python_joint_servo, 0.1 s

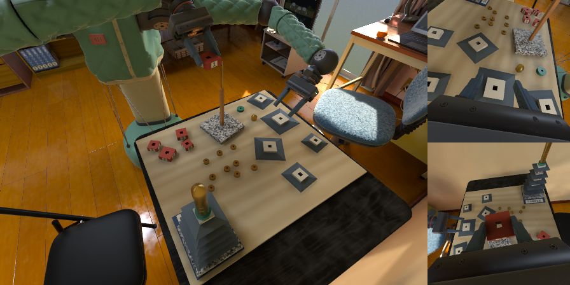R joints 103 -3 -82 104 -123 86 81, 617 383 1062, 66 34 -67, 46 -89 0, 51. L joints -47 81 45 97 -51 72 -75, 612 671 817, 27 -69 -67, -93 -37 0, 66. Torso joints 488. Camera 1132 310 1319, -63 9 -77, 19 98 -4
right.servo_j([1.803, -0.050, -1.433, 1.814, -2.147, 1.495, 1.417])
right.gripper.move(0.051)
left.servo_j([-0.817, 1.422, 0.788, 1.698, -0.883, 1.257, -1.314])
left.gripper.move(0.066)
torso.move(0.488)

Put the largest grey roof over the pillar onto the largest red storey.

right.servo_j([1.807, -0.100, -1.422, 1.781, -2.142, 1.476, 1.389])
right.gripper.move(0.046)
left.servo_j([-0.817, 1.422, 0.788, 1.699, -0.884, 1.257, -1.313])
